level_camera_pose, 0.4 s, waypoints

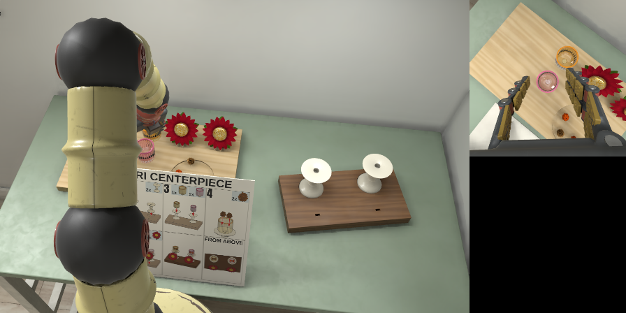R -236 991 798, -24 91 35, 83 0 56, 70. Base. Camera 1135, 2 81 59, 100 -2 0
R441748449476591535583500556070 B500500500

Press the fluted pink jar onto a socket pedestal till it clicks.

R441767450
